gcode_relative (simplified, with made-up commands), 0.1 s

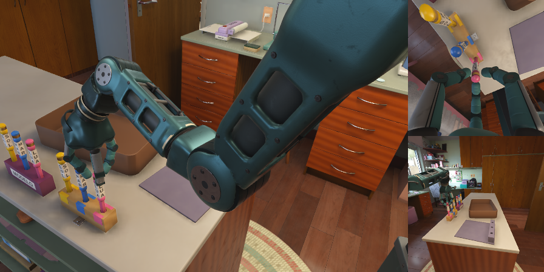R 494 -172 166, 0 0 -100, -97 -25 0, 24, tips 0 -20 153, 18 10 153, -18 10 152. Base. Camera 158 244 614, 20 -80 -56, -96 -28 6

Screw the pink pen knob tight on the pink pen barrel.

G91 G1 X-0.4 Y-0.1 Z-0.1 A0.0 B0.3 C5.5 S23.1
M100 (thumb) 0.0 2.0 0.0
M100 (index) -1.7 -0.9 0.0
